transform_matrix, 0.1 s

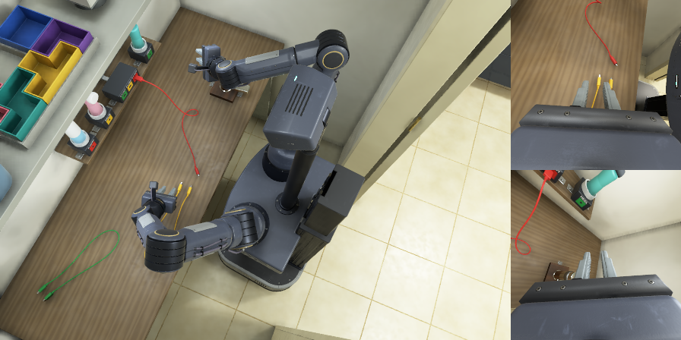R 467 -243 371, 76 -38 -53, 28 -54 79, 20. L 376 176 117, 19 -66 -73, -96 -29 1, 27. Base. Camera -83 429 1526, 15 -32 -94, -88 -48 3
right matrix: 0.586 0.281 0.760 0.467 0.752 -0.539 -0.380 -0.243 0.303 0.794 -0.527 0.371; gripper: 0.020
left matrix: 0.219 -0.956 0.194 0.376 -0.693 -0.292 -0.659 0.176 0.687 0.011 -0.727 0.117; gripper: 0.027
base: 0.000 0.000 0.000

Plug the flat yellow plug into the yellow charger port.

right matrix: 0.583 0.313 0.750 0.438 0.720 -0.627 -0.297 -0.274 0.377 0.713 -0.591 0.391
left matrix: 0.178 -0.972 0.152 0.370 -0.731 -0.234 -0.641 0.164 0.659 0.003 -0.752 0.074
